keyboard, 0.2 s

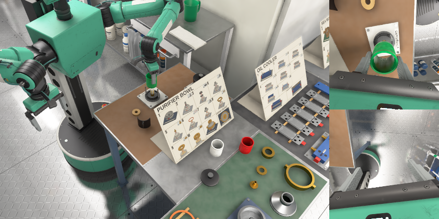R -414 763 627, 0 100 0, -57 0 -82, 110. L -69 960 1058, 0 100 0, -37 0 93, 57. Base. Camera 1115, 0 75 66, 100 0 0

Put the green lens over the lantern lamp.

L> f6 x10
